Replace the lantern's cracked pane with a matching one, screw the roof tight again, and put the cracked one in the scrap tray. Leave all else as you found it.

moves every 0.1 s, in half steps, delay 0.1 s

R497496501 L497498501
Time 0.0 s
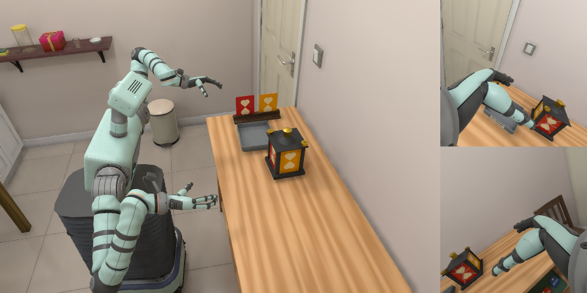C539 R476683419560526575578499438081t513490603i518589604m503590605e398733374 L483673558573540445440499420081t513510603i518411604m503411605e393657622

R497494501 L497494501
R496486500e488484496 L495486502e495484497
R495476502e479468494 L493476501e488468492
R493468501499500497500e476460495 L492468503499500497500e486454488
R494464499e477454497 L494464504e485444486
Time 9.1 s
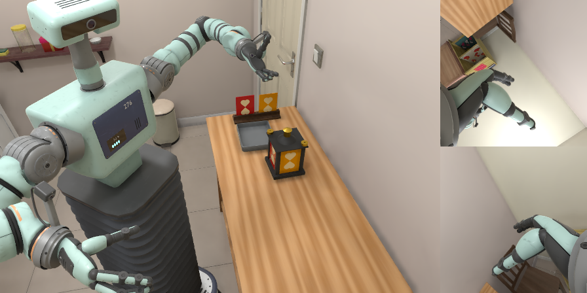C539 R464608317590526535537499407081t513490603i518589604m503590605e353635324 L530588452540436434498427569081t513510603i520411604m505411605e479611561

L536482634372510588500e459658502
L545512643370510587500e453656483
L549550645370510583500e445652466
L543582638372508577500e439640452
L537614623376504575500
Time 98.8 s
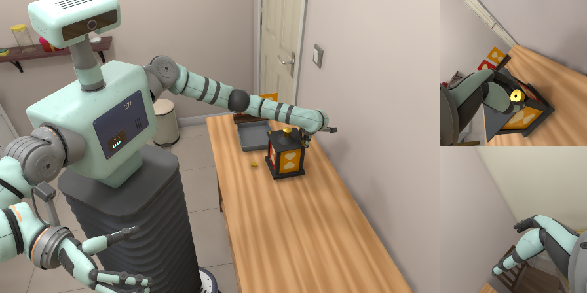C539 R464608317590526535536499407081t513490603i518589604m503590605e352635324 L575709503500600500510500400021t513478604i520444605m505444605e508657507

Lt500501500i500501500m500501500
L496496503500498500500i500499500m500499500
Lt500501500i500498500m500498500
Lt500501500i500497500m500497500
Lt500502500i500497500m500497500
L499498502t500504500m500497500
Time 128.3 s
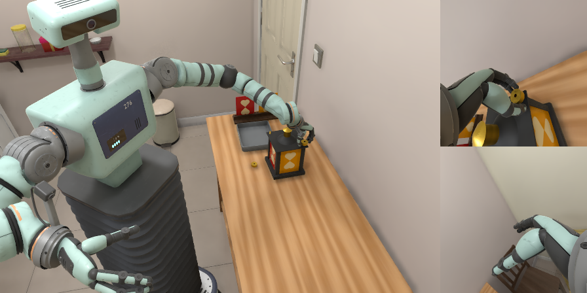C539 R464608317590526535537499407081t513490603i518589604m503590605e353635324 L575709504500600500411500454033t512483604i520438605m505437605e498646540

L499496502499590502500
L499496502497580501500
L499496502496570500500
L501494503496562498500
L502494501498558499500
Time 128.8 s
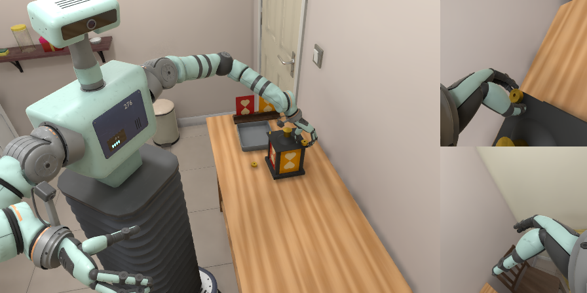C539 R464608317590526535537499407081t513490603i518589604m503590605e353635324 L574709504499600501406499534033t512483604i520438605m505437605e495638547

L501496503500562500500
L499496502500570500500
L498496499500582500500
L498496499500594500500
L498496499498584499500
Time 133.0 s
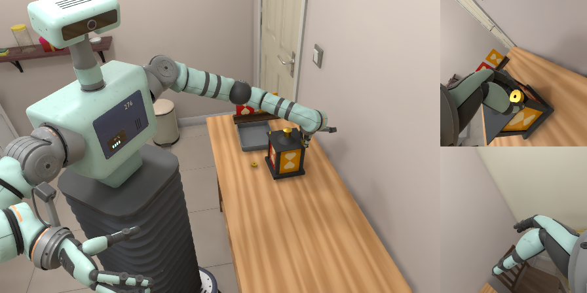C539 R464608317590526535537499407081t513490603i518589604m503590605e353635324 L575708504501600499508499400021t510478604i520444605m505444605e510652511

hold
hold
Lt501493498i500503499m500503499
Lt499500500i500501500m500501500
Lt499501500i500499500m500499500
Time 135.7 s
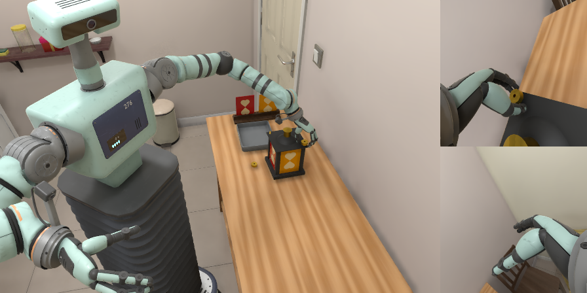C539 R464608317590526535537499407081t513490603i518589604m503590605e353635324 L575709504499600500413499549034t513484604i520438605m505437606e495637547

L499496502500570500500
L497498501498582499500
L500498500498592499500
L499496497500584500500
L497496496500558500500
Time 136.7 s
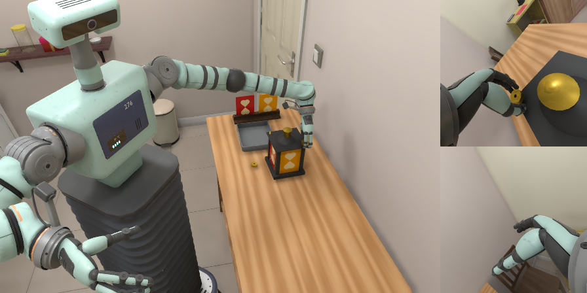C539 R464608317590526535537499407081t513490603i518589604m503590605e353635324 L575708504500600500490500599034t513484604i520438605m505437606e505647529

hold
Lt500496500i500503500m500503500
Lt500494500i500505500m500506500
Li500505500
Lt500498500i500502500m500503500
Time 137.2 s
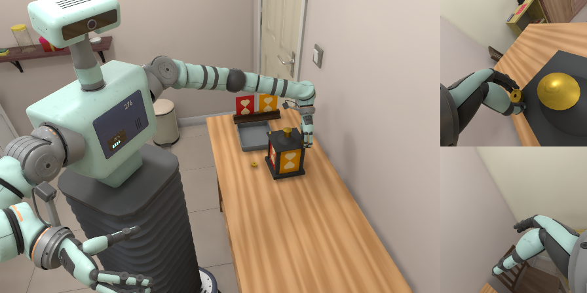C539 R464608317590526535536499407081t513490603i518589604m503590605e353635324 L575709504500600500489500599026t513480604i520441605m505441606e505647528

Lt500496499i500502499m500502499
Lt501491498i499505499m500504498
L497498501500496500500t501487496i499507498m500506497
L499496502500466500500t501488497
L499496502500434500500t501488497i499507498m500506498
L496496503500416500500
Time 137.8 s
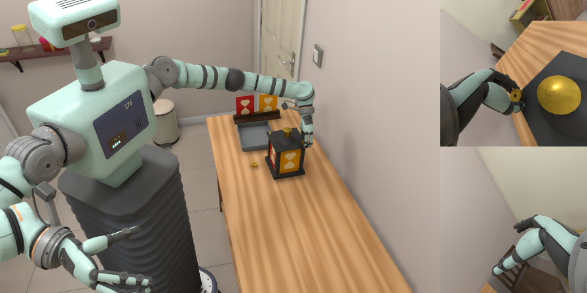C539 R465608317590526535537499407081t513490603i518589604m503590605e353635324 L575709504500600501478499598022t513477604i520443605m506444604e503647532

L497496501500412500500e467458562
L497496501499420497500
L498496499499428497500
L498496499498434499500
L497496501498440499500
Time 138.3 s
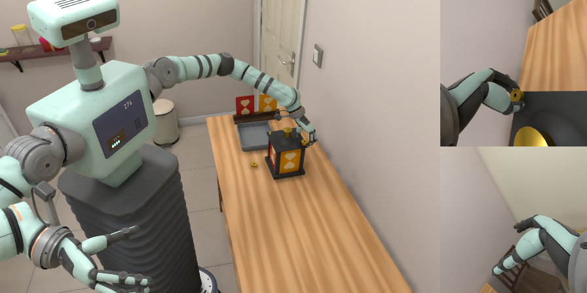C539 R464608317590526535536499407081t513490603i518589604m503590605e353635324 L575709504499600501417499556021t512477604i520443605m506444605e496637547

L497496501498436499500
L497496501500428500500
L497496501501416498500
L500496500501404498500
L500496500501398498500
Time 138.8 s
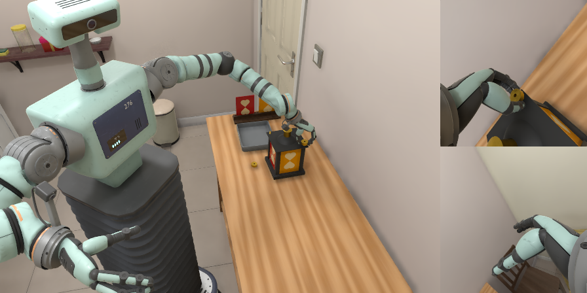C539 R464608317590526535536499407081t513490603i518589604m503590605e353635324 L575709504499600500400499492021t512477604i520443605m506444605e497638545

L499496502501396498500
L499494502500394500500
L499494502502394501500t503487497i499506499m499504499
L499494502502394501500
L497492501502398501500
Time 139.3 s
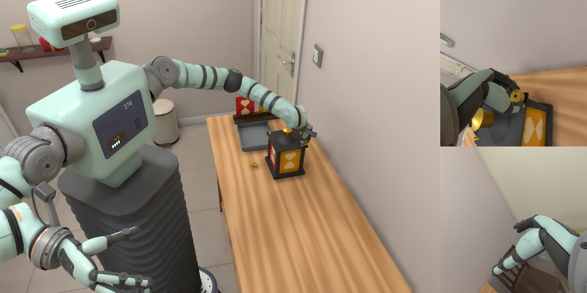C539 R464608317590526535536499407081t513490603i518589604m503590605e353635324 L575708504500600499452499413022t512478604i520444605m505444605e505649528

L498490499502426501500
L500490500500456500500e506524438
L496492503500478500500e495530460
hold
Lt501489497i499505499
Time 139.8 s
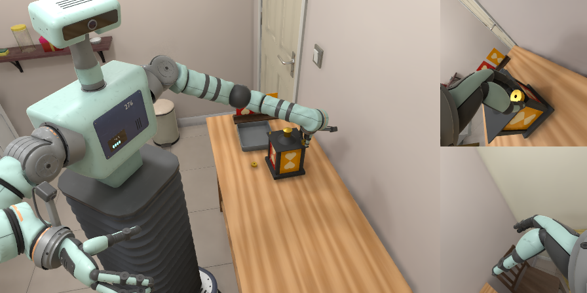C539 R465608317590526535536499407081t513490603i518589604m503590605e353635324 L575708504500600500509499400021t513478604i520444605m504444605e509655510

hold
L497496501
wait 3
L497496501
hold
hold
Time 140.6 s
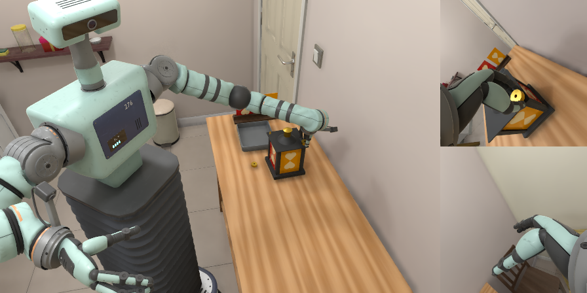C539 R464608317590526535537499407081t513490603i518589604m503590605e353635324 L575708504500600500509500400021t513478604i520443605m505444605e509655509

hold
L497496501
hold
Lt500490497
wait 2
Lt500494499i500503499m500502499
Lt500499500i500501500m500501500
Lt500501500i500499500m500499500
Lt500501500i500498500m500498500
Lt500502500i500498500m500498500
Lt500502500i500497500m500497500
Lt500504500i500496500m500496500
hold
Lm501498500
hold
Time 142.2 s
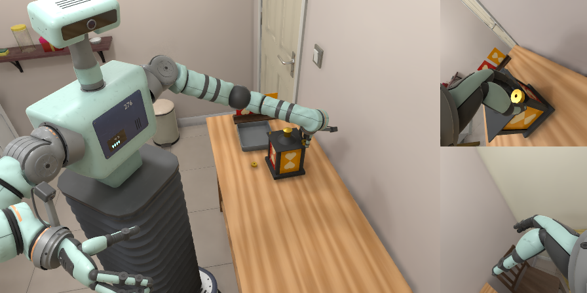C539 R464608317590526535537499407081t513490603i518589604m503590605e353635324 L575708503500600500509500400032t513483605i520438606m505438605e509655509

L499498502500518500500
L498496504500556500500
L496494504500586500500
L496496504500596500500
L496498503497598501500
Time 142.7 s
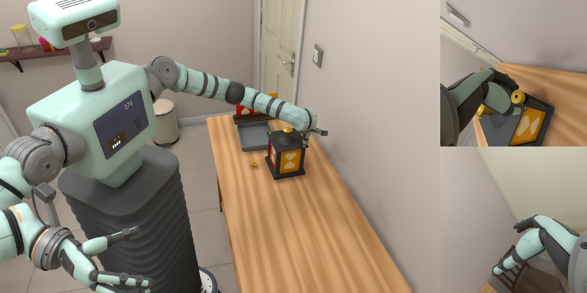C539 R464608317590526535537499407081t513490603i518589604m503590605e353635324 L575708504500600500463500407033t513484605i520437606m505438605e505656521

L499498502497598501500
L500498500500598500500
L500498500500598500500e472454566
L499498502497596501500
L499498502497590501500
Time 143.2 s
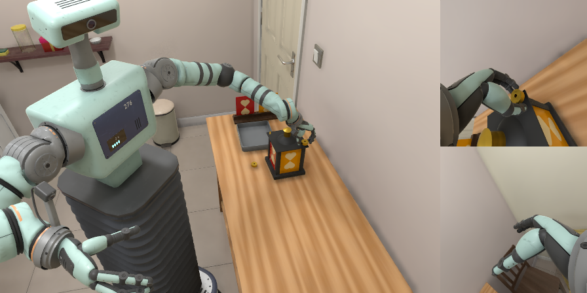C539 R464608317590526535537499407081t513490603i518589604m503590605e353635324 L575708504499600501403500474033t513484605i520437606m505438605e496647542

L499496502497582501500
L498496504497574501500
L501494503498566499500
L504494502498560499500
L501496503498558499500
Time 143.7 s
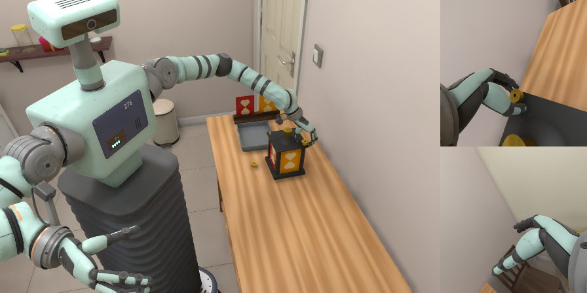C539 R464608317590526535537499407081t513490603i518589604m503590605e353635324 L575708504499600501410499544033t513484605i520437606m505438605e494639548

L499498502500564500500
L499498502500574500500
L497496501498586499500
L498496499498582499500
L499496497500560500500
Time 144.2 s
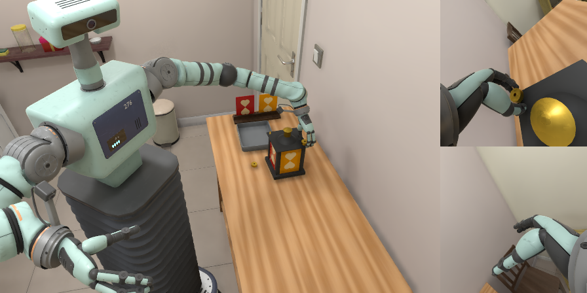C539 R464608318590526535536499407081t513490603i518589604m503590605e353635324 L575708504500600500460500591033t513484605i520437606m505438605e498646540

L499496497502534501500
hold
hold
L496496503500500500500
hold
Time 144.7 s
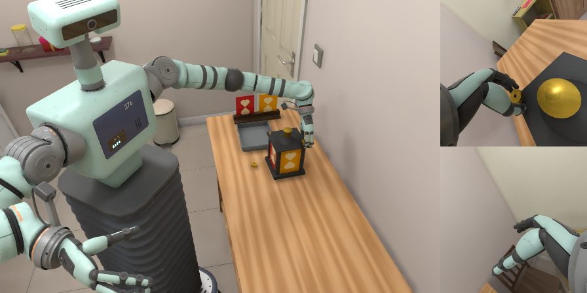C539 R464608317590526535537499407081t513490603i518589604m503590605e353635324 L575708504499600500481500598033t513484605i520437606m505438605e504647531

hold
Lt500494500i500506500m500505500
hold
Li500506500m500506500
Li500502499m500502499
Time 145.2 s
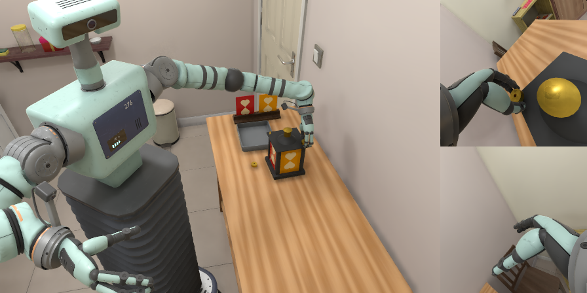C539 R465608317590526535536499407081t513490603i518589604m503590605e353635324 L575708504499600500481500598025t513479605i520442606m505442606e504647531

Lt500493499i499504499m500503499
Lt501488497i499506498m500505498
L497498501501484498500t501487496i499507498
L497496501501452498500t501487496i499508498m500507497
L496496503500428500500m499507498
L496496503500420500500
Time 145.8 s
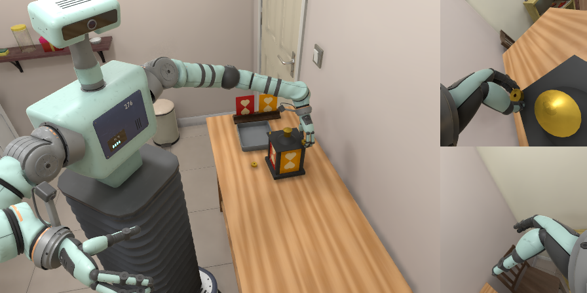C539 R464608317590526535537499407081t513490603i518589604m503590605e353635324 L575708504499600501458499591021t513477604i520443605m506443605e500647537

L497496501501422498500
L497498501499430497500
L499496502498438499500
L499496502498442499500
L497498501500440500500
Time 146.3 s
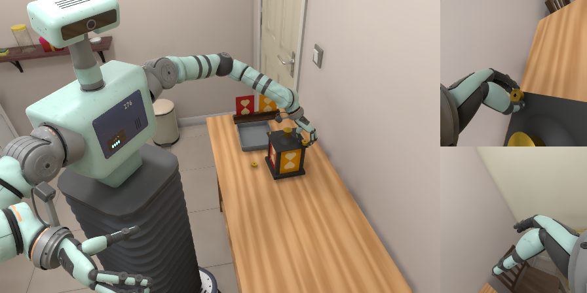C539 R464608317590526535536499407081t513490603i518589604m503590605e353635324 L575708504499600501411499545021t513477604i520443605m505444605e495639547

L497496501500436500500
L499496502500428500500
L499496502501416498500
L499496502501406498500
L499496502501402498500
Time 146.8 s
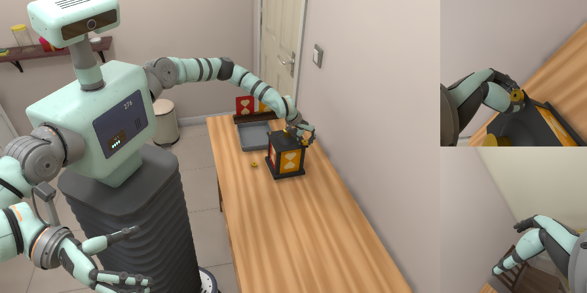C539 R464608317590526535536499407081t513490603i518589604m503590605e353635324 L575708504499600500403499477021t513477604i520443605m505444605e496642545

L499496502501402498500
L499494502500402500500
L499494502500402500500
L499494502500402500500
L497494501502414501500
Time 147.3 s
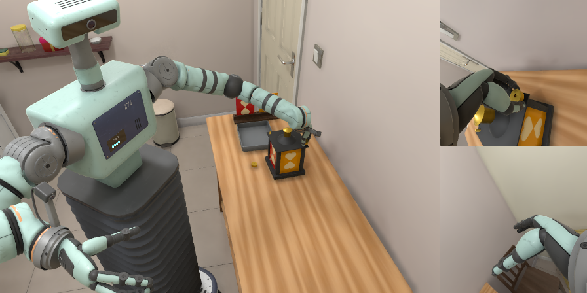C539 R464608317590526535536499407081t513490603i518589604m503590605e353635324 L575708504500600499461499408021t513478604i520444605m505445605e504652527

L497496501502440501500
L497496501500466500500
L496496503500486500500
hold
hold
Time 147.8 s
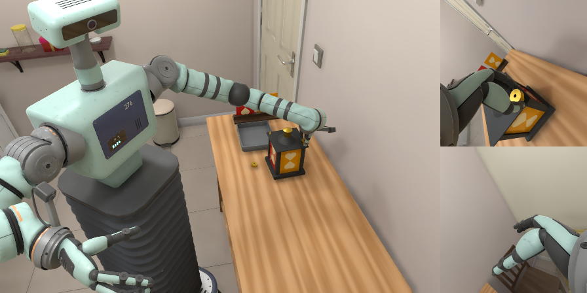C539 R464608317590526535537499407081t513490603i518589604m503590605e353635324 L575707504500600500501500400021t513478604i520444605m505445605e508653513

hold
L499482502
L500468500501502498500e505486509
L510470489501504494500
L520484477499508488500
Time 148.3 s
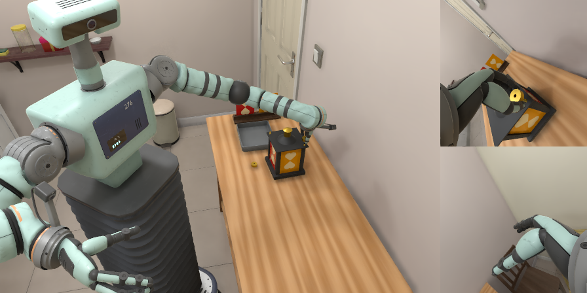C539 R464608317590526535537499407081t513490603i518589604m503590605e353635324 L576703503501600500499500400021t513478604i520444605m505445605e509652514

L534508463500514482500
L544532452501520476500
L546548447502524474500
L542558447501526476500
L521564453503528481500
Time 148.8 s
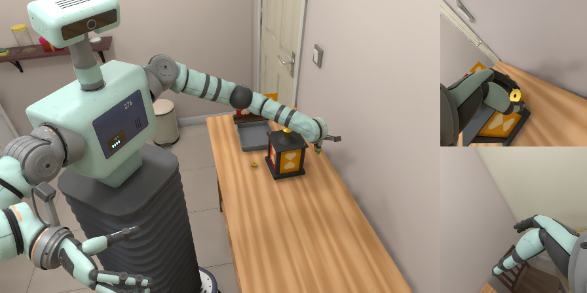C539 R464608317590526535536499407081t513490603i518589604m503590605e353635324 L587711491519598499483503401021t513478604i520444605m505445605e511652506

L498568459504530488500
L468570471504530497500
L444566481505530507500
L433562491505528518500e479526534
L428560498505526525500e483520530
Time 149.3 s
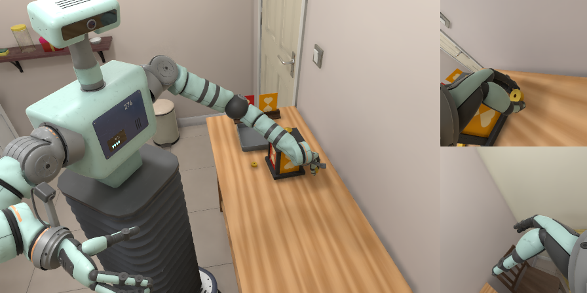C539 R464608317590526535537499407081t513490603i518589604m503590605e352635324 L581730482521598498457507410021t513478604i520444605m505445605e506661503

L436562499506524528500
L447562498505520525500
L467554499503512517500
L484542501500506509500
L495524502
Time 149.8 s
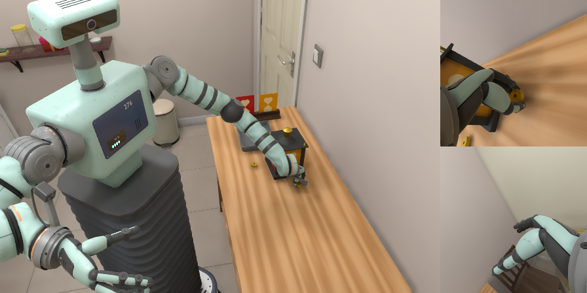C539 R464608317590526535536499407081t513490603i518589604m503590605e353635324 L567747482501600500441501420021t513478604i520444605m505445605e502666505

L497512501
L499504502
L499500502
hold
hold
hold
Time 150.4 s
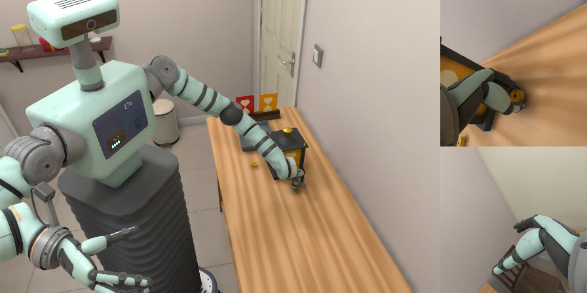C539 R464608317590526535537499407081t513490603i518589604m503590605e353635324 L567750482500600500440500420021t513478604i520444605m505445605e501668502

L499500502
Lt500493498i499503499m501502499
Lt501500500i500500501m500501500
Lt500501500i500499500m500499500
Lt500501500i500498500m500498500
Lt500501500i500497500m500497500
Lt500502500i500497500m500497500
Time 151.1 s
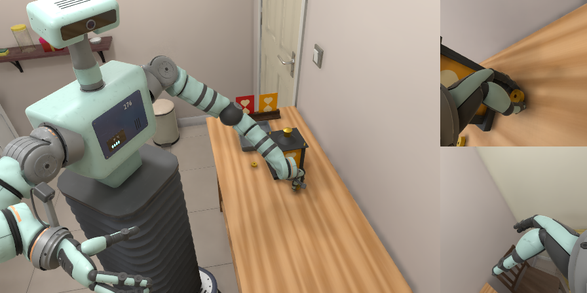C539 R464608317590526535537499407081t513490603i518589604m503590605e353635324 L567750482500600500440500420024t513480604i520443605m505443605e501668502

Lt500509500i500490500m500490500
Lt500517500i500483500m500483500
Lt500518499i499482499m500483499
Lt500514499i499486499m501486499
Lt500502500i500495499
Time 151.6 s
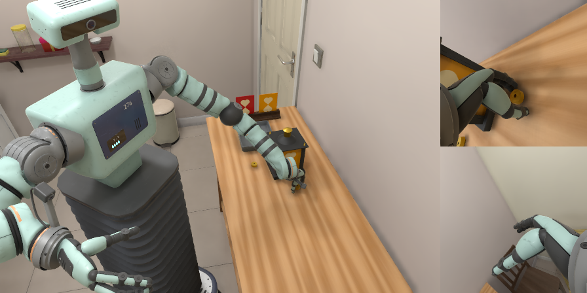C539 R464608317590526535537499407081t513490603i518589604m503590605e353635324 L567750482500600500440500420053t513494604i520427605m505428605e501668502

Lt500496501i500503501
Li500506501m500499501
Lt500495501i500504501m500502501
Lt500490500i500505500m500507500
Lt501486499i500507500m500509500
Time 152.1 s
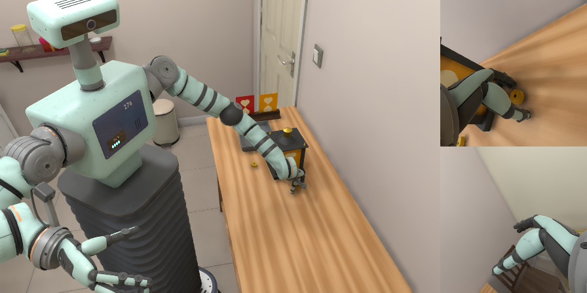C539 R464608317590526535537499407081t513490603i518589604m503590605e353635324 L567750482500600500440500420060t513495605i520426605m506421605e501668502

Lt501486499i500507500m500508500
L500498504t501489499i500506500m500508500
L499488502t500498500i500502500m500504500
L499470502t499509501i500498500m500500501
L499448502t499512501i500494500m500495501
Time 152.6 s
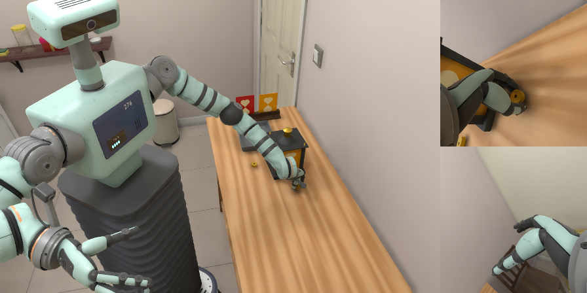C539 R464608317590526535537499407081t513490603i518589604m503590605e353635324 L567749482500600500440500420035t514481604i520434605m506433605e501668503

L498426504m500496500
L498410504e512466548
L499400502
L499394502
L498394504
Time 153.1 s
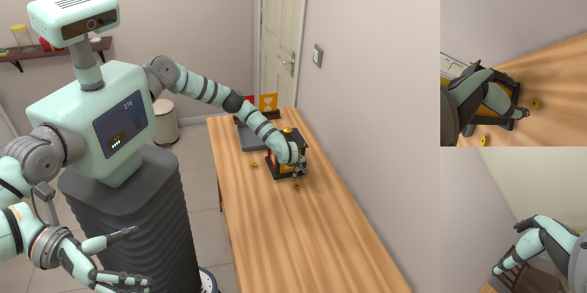C539 R464608317590526535537499407081t513490603i518589604m503590605e353635324 L567729482501600500440500420052t512493605i520428605m506428605e504661515

L498394504
L498394504501502503500e514456525
L499392506e515450523
L498392508
L497394510500502500500
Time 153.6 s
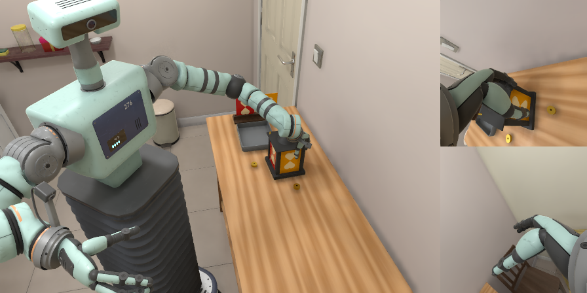C539 R464608317590526535537499407081t513490603i518589604m503590605e353635324 L566700483500600500439500421052t512493605i520428605m506428605e506649524

L496394512500504500500
L496396516502506501500
L494402521501508503500
L491422531501508503500e497434532
L489452546502508501500e482450545
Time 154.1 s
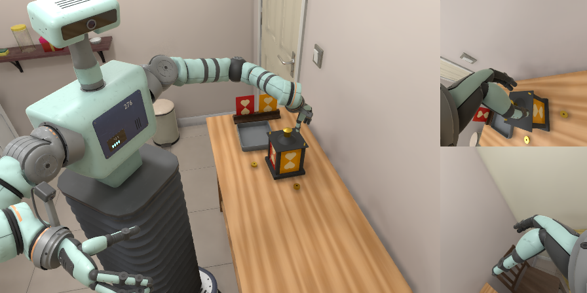C539 R464608317590526535537499407081t513490603i518589604m503590605e353635324 L566672487500600500435500424052t512493605i520428605m506428605e508634531

L485490562502514501500e465480556
L481524575504524502500e452496565
L480552577505534503500e438514572
L482566572506544501500e433512567
L485574562510554498500e438494558
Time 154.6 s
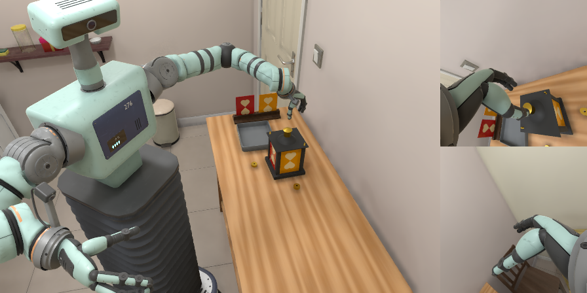C539 R464608317590526535537499407081t513490603i518589604m503590605e353635324 L561672503499600503422501438052t512493605i520428605m506428605e497629547

L485580548512562499500e446488547
L489566532508554497500e456494534
L494544517504536497500e476500517
L496528504503520499500
L497514501500508500500
